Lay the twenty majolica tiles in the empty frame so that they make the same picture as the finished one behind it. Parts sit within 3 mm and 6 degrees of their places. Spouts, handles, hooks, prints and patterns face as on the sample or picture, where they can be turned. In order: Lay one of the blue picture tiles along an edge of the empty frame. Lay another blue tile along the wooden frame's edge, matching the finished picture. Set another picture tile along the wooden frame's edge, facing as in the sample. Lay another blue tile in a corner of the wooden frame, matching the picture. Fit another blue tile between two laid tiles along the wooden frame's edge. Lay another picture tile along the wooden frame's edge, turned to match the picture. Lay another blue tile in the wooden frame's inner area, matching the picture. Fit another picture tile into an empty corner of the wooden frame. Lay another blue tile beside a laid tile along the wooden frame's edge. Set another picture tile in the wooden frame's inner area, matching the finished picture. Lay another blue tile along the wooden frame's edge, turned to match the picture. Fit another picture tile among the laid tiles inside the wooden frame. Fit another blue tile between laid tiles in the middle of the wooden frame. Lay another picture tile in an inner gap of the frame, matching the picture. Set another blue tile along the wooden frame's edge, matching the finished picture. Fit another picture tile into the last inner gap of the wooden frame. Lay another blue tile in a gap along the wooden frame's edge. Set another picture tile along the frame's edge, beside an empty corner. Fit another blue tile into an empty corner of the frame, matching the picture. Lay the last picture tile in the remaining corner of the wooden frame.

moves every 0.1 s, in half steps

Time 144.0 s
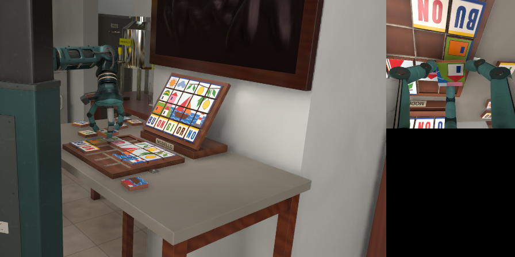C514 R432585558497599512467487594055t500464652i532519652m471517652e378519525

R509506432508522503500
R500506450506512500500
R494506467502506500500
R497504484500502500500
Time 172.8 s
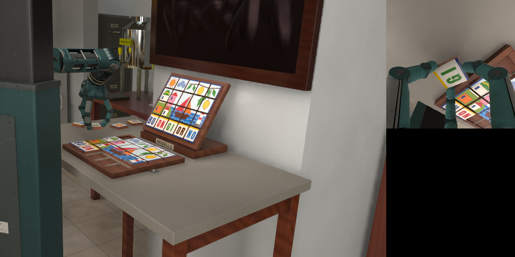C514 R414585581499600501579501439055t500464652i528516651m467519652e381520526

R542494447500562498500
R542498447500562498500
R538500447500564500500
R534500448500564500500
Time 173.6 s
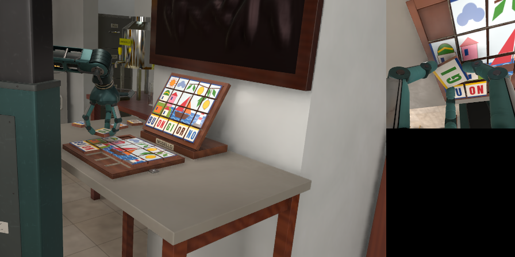C514 R429584559498600505493504400055t500464652i528516651m467519652e364516537

R515500455500564502500
R511500459500564502500
R509500459500564504500
R509500459500562504500i492494497m512492496
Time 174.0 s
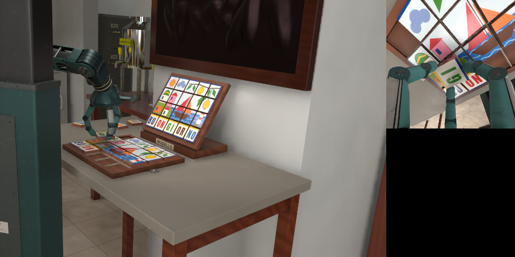C514 R431584549498600506446504416055t500464652i528516651m467519652e361514546

R505502460502562506500i492494497m512491496
R503502460502564506500t500511497i492494497m512491496
R503500460502564506500i492494497m512491496
R503500460502562506500i492494497m512491496
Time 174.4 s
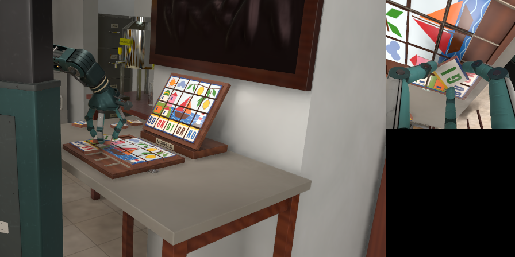C514 R432584541497599510413502451054t500464652i528516651m467519652e361513554

R501502460501562508500i492494497m512491496
R501502460501562508500i492494497m512491496
R501504462499562508500i492494497m512491496
R499504464499560510500i492494497m512491496
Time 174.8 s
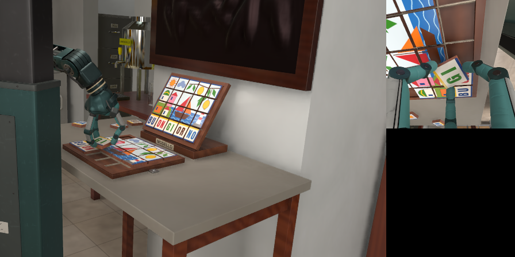C514 R432585532496599513400496497054t500464652i528516651m467519652e362513558

R498504468501552510500i492494497m512491496
R498504472501544508500i492494497m512491496
R498504480502532506500i492494497m512491496
R499502488500522504500i492494497m512491496
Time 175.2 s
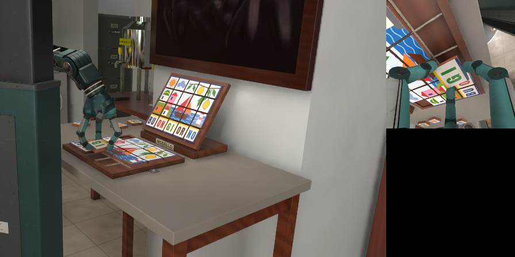C514 R432586527495599516404490527054t500464652i528516651m467519652e365514558

R500500494i492494497m512491496
Ri492494497m512491496
Ri492494497m512491496
Ri492494498m512491496
R500502500i492494498m512491496
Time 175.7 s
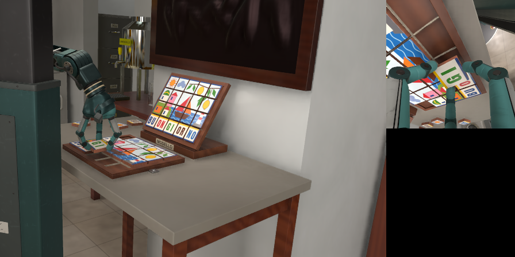C514 R432586526494599516405490529054t500464652i528516652m467519652e365514558

R500512500i492494497m512491496
R500522498i492494497m512491496
R500522498i492494497m512491496
R500516498i492494497m512490496
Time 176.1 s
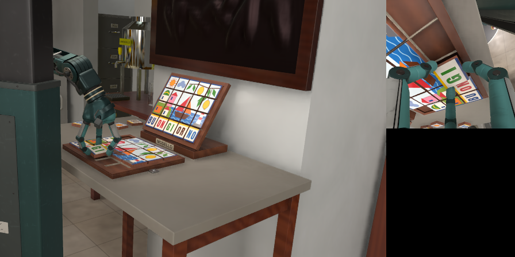C514 R432590526494599516405490529054t500464652i528516652m467519652e365514558

R500508496i492494497m512490496
R501504492t500508498i494495498m509493497
R500504496500500502500t500503499i498498499m503498499
R500504500498500504500t500499500i501500500m499500500
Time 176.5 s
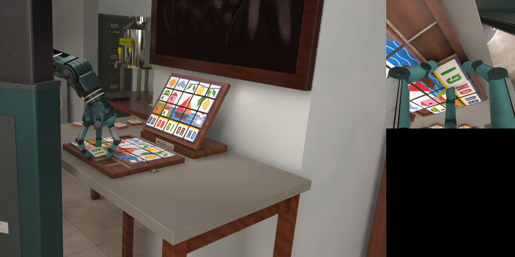C514 R432591525493599515405489529056t500463652i529516652m466519652e367515558

Rt500499500i501501500
Rt500498500i502501500m499501500
Rt500498500i502501500m498501500
R496498498t500495500i506504500m496502500
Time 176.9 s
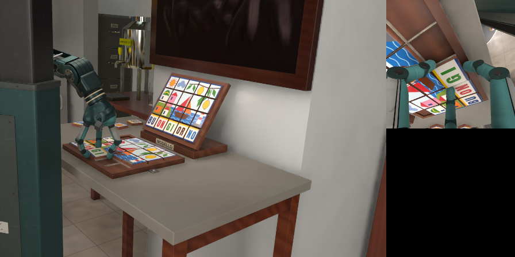C514 R432591525493599515405489529060t500461652i530517652m464521652e366515557

R494498496t500496500i507504501
Rm499501500
R498500498
hold
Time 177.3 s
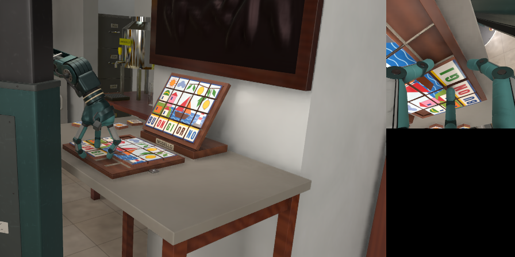C514 R431591524493599515405489529069t500457652i536521652m462522652e367515558

hold
hold
R500476500
R500458502500498500500
R503468514500488498500
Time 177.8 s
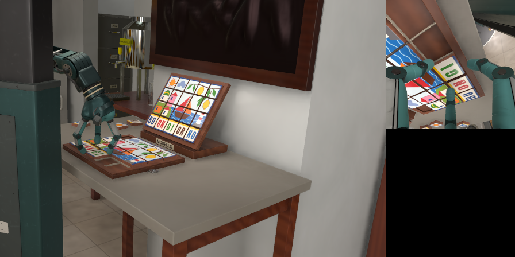C514 R431587524493599515405489529069t500457652i537521653m462522652e366514559

R508486531500478496500t500497500i503502500m498501500
R514496547498464494500
R519496562499454492500
R523496574501446492500
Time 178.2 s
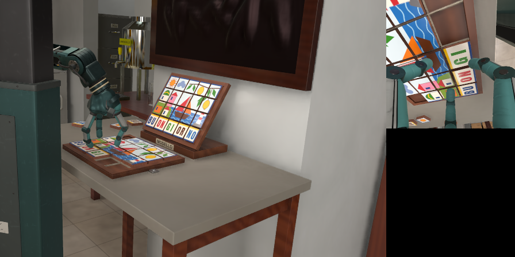C514 R434585534494599512400493503074t500455652i539523652m461523652e360513552

R522498582501442490500
R523500588501440490500
R521500590501440492500
R517500592501440492500
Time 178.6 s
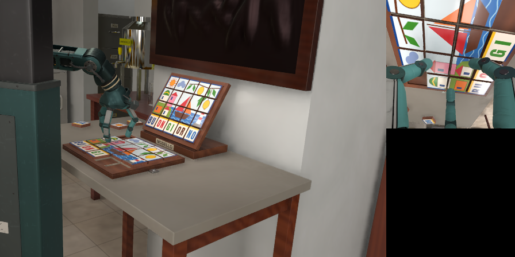C514 R439584552495600508409499459074t500455652i539523652m461523652e361515536

R511500593501440492500
R503500594500440494500
R493500596500440494500
R485500597498440494500
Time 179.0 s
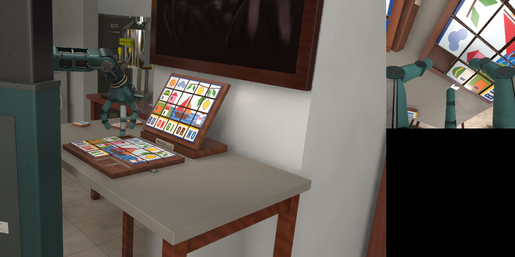C514 R440584573497600505437503423074t500455652i539523652m461523652e371518527

R478500601498440496500
R476498604500442498500
R478500607500444498500
R484500609500446498500
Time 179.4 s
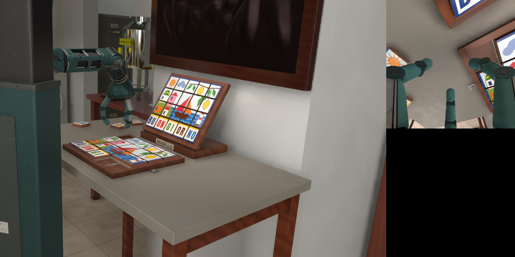C514 R435584595499600502476502403074t500455652i539523652m461523652e385520530

R488500609500446498500
R498500608498448500500
R508500609498450500500
R518500606500450500500
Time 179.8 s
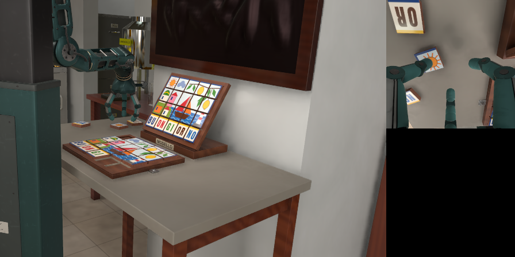C514 R434585619500600500516500401074t500455652i539523652m461523652e400521547

R525502598500452500500
R525506588502458500500
R522512576502464500500
R516514557500472500500
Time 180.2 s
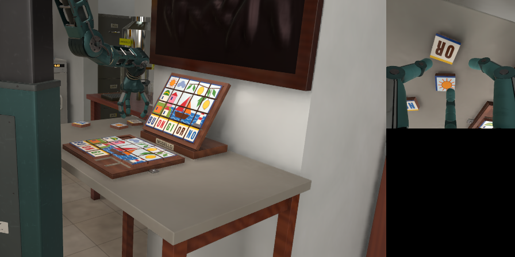C514 R439586639500600500548500412074t500455652i539523652m461523652e413513569

R511516541500480500500
R506516527502486500500
R503512516502492500500
R501506508
